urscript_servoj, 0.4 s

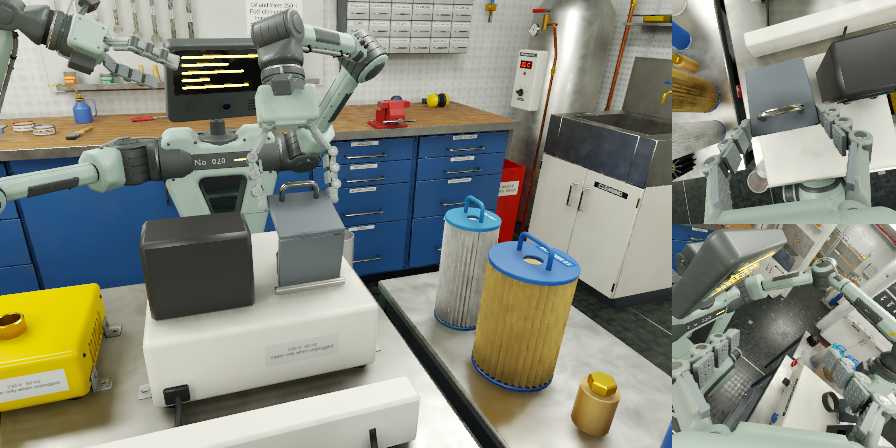R joints 91 45 -25 104 -38 89 -34, 335 -96 357, -18 89 -41, 87 34 35, 116. L joints 140 16 -120 71 -60 79 -135, 657 70 213, 42 0 -91, -1 -100 -1, 90. Torso joints 279. Camera 1268 -69 450, -87 28 -40, 30 95 1
servoj([1.5948, 0.7889, -0.4351, 1.8086, -0.6651, 1.5488, -0.5925]) # right
rq_move(0) # right
servoj([2.4392, 0.2818, -2.0879, 1.2388, -1.0412, 1.3798, -2.3590]) # left
rq_move(57) # left
set_torso([0.279])

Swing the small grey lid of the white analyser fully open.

servoj([1.5946, 0.7901, -0.4337, 1.8104, -0.6639, 1.5482, -0.5918]) # right
servoj([2.3558, 0.1939, -2.0693, 0.9856, -1.0769, 1.3903, -2.4805]) # left
rq_move(64) # left
